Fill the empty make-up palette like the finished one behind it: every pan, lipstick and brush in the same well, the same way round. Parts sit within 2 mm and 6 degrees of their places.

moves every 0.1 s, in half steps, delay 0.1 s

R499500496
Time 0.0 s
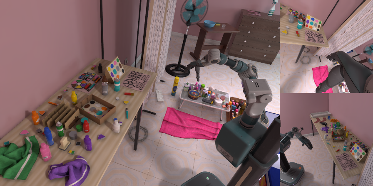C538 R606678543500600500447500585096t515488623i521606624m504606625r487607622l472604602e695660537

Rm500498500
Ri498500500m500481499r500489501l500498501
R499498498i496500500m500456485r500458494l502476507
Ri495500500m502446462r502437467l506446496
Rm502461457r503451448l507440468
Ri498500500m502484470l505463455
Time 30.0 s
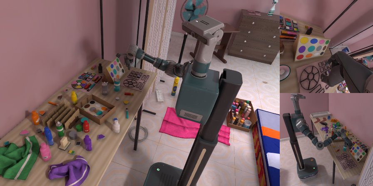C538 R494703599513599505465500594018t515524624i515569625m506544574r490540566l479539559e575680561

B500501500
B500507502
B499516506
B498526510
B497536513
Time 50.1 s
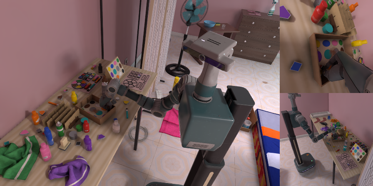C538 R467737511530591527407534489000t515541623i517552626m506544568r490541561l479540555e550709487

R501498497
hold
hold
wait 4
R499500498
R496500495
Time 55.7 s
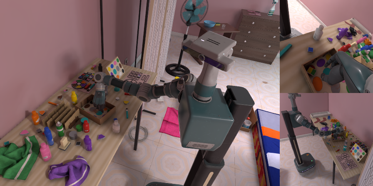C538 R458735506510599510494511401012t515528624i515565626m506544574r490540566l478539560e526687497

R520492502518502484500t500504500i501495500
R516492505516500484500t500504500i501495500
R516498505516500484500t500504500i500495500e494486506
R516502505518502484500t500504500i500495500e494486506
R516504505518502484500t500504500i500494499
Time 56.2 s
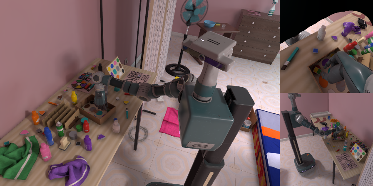C538 R462733508524594525495526404002t515533624i516558626m506544574r490540566l478539560e526686498

R512504504516502484500t500504500
R509506503509500491500t500504500
R509506501t499504500
R509506503t499504500i500499500
Rt500502500
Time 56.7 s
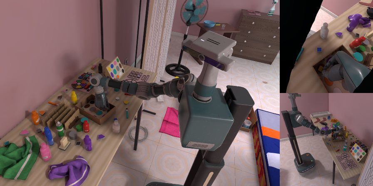C538 R465735510533588534498537407000t515539624i517552625m506544574r490540566l478539560e524685498

R502500499t501505498i501494498l501501499
R501500497t501510496i502489496m500500497r500500497l501501498
Rt501509497i502490497l501501497
Rt501504499i501495499m500500497r500500497
Rt500504499m500500497r500500497l500500498
R504502499i500496499m500500497r500501498l500500498
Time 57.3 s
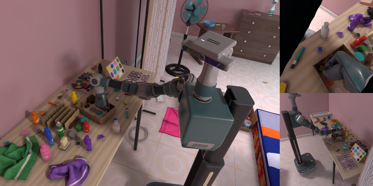C538 R466735511533588534498537407000t515540624i517551626m506544571r490540563l479540557e525685498

R504508501502500499500
R504510501r500501499
R504508499
R504506499
R504506499
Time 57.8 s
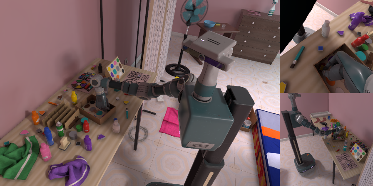C538 R466737511534588535498537407000t515540624i517551626m506544568r490541560l479540555e525686498

R501506497t501504499
R501498497t501504498i501497499
hold
hold
hold
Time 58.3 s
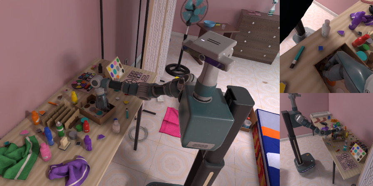C538 R466738511533588535498537407000t515540624i517551625m506544568r490541560l479540555e525686498

Rt500504499
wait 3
R501500497
hold
R501502497i500498499
hold
R504500499t500504498
R504500499
hold
Rt501503499
hold
hold
R501500497t500503499
R499500498
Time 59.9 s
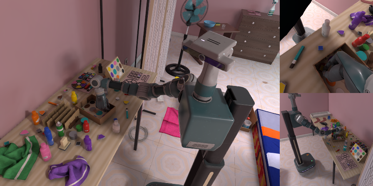C538 R466738511533588535498537407000t515539624i517550625m506544568r490541560l479540555e525686498

R496500495i501499500
R494500494
R491500491
R486500490
R484500489
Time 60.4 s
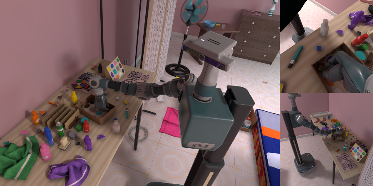C538 R464738510534588535498537407000t515539624i518550625m506544568r490541560l479540555e523685497

R482500489
R482500489
R482500489
R481498487
R481498487
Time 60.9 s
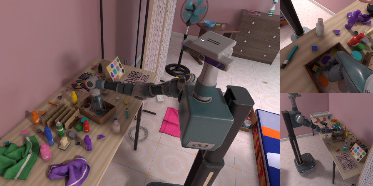C538 R459739508534588534498537407000t515539623i518551625m506544568r490541560l479540555e518682493

R484498489
R486500490i500498499
R489500493
R494502494
R498500494
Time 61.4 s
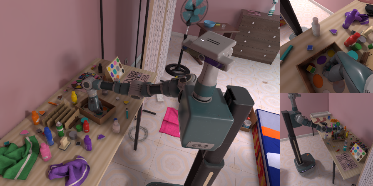C538 R455739506534588534498537407000t515539623i518551625m506544568r490541560l479540555e512678490

hold
hold
R506498498501502502500t500504499
R510492499503510501500t500502500i500499500m500500501r500500501l500500501
R517486501505518503500t500495500i499506501m500500503r500500502l500500502
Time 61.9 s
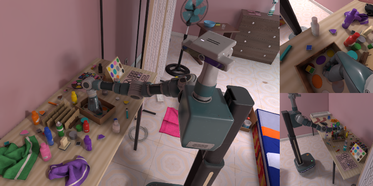C538 R454740506533588534497537407000t515540623i518551625m506544568r490541560l479540555e512678489

R522482501505522503500t500489501i498513501m500500505r500498503l500499504
R526486502505524503500t500489500i498513500m500500505r500498503l501499504
R527490499505524503500m500500502r500500502l500500502
R530494501506524504500m500500501r500500502l500500501
R530498501506522504500m500500501r500501501
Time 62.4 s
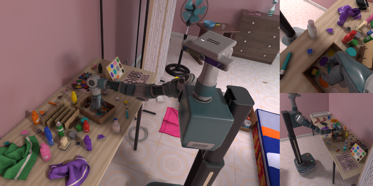C538 R460736506538587531478541412011t514528624i516565626m506544574r490540564l478539559e521685494

R526500502505522503500t500500501i499501500r500501501
R522502501503520501500
R516502499503514501500r500500501
R512500498
Rt501501500
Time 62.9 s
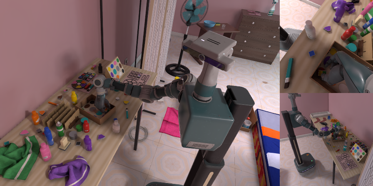C538 R465737507541587528463544418012t514528625i515566626m506544575r490540566l478539559e530690497

R504498499500502500500
hold
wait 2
Ri502497500
Ri502495499
Ri502495499
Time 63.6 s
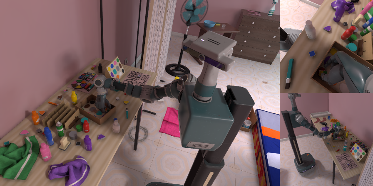C538 R466737507541587528463544418010t515529625i516564626m506544574r490540566l478539559e531691498

Ri502495499
Ri502495499
Ri502494498
Ri501494498
Ri501494498
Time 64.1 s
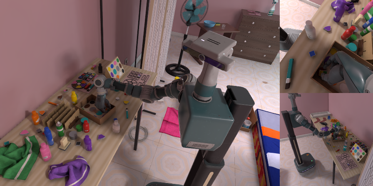C538 R466737507541587528463544418006t515529625i519555623m506544574r490540566l478539559e531691498

Ri501494498
Ri501494498
Ri500495498
Ri500495497
Ri500495497
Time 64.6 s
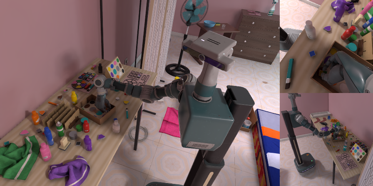C538 R466737507541587528463544418001t515529625i520546620m506544574r490540566l478539559e531691498

R502502499i500495497
Ri499495497
R502504499
R501504497i500498498
R501504497
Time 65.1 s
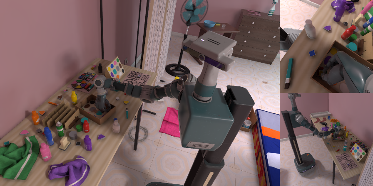C538 R466738507541587528463544418000t515529625i519540616m506544574r490540566l478539559e531691498

R501502497i500498499
R503502497i500498498
R503504497
Rt500501500
R502504499i500498498
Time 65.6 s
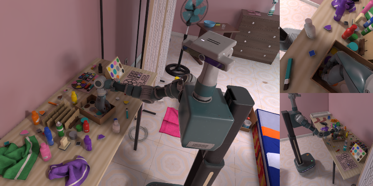C538 R466739507541587528463544418000t515528625i520538614m506544574r490540566l478539559e531691497

hold
R501504497i500498498
R501504497i500498498
hold
R502502499i500498498
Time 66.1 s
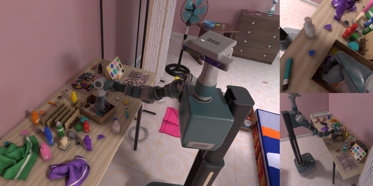C538 R466740507541587528463544418000t515528625i520537613m506544574r490540566l478539559e531691497

R501504497
R501504497i500498498
R503504497i500498498
R503498497i500498498
Ri500498498
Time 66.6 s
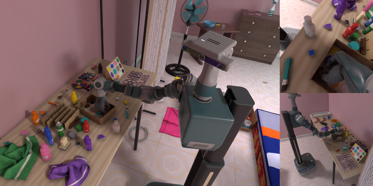C538 R466741507541587528463544418000t515527625i520536611m506544574r490540566l478539559e531691497

R502498499i500498498
R502498499
Ri500498498
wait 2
Ri500498498
R504500499
hold
R501502497i500498498
hold
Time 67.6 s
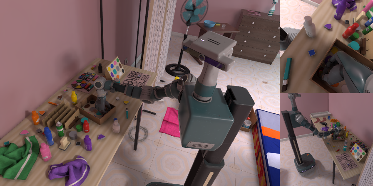C538 R466741507541587528463544418000t515527625i520536610m506544574r490540566l478539559e531691497

R499500496
R496500495i500498498
R494500494
R491498492
R491498492i500498497
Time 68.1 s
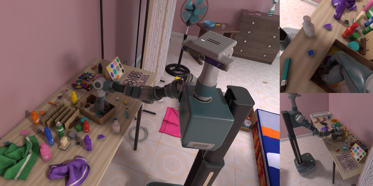C538 R465741507541587528463544418000t516527625i520535609m506544574r490540566l478539559e530691496

R489500493
R492500494
Ri499498497
hold
hold
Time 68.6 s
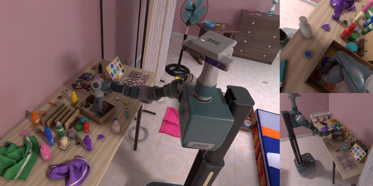C538 R462741505541587528463544418000t516527625i520534607m506544574r490540566l478539559e527690495

Ri500498497
hold
R501500497
R499500496i500498497
R494500494
R487498492
R482498489i499499497
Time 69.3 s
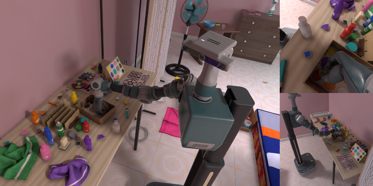C538 R462741505541587528463544418000t516526625i519532603m506544574r490540566l478539559e526690495

R481500487
R481500487
R481500487i500498497
R482498489
R486498490501498502500
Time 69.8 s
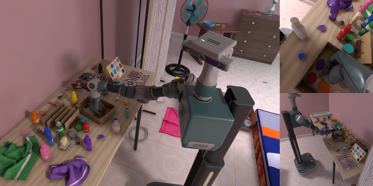C538 R456741503541587528463544418000t516527625i519532601m506544574r490540566l478539559e521687492

R489500493
hold
hold
hold
hold
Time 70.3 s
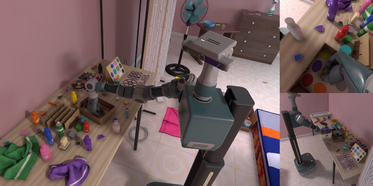C538 R454741501540587528463544418000t516527625i519532600m506544574r490540566l478539559e519686490

R504490499t500498499i501504505
R504482499498500501500t499496499i498534525
R504478501492494507500t500496499
R508482504485486513500t501499500i497526513
R511484507481480519500i496511503
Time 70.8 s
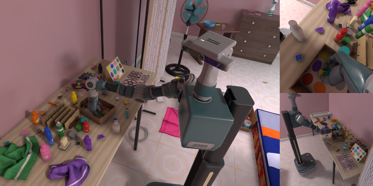C538 R454738502537589526464540415015t516523624i518562624m506544575r490540566l478539559e519686491

R511486507480478521500t499501500i498505501
R511488507480478521500
R511490507479480520500t499500500
R510492505479480520500
R509494508479480520500
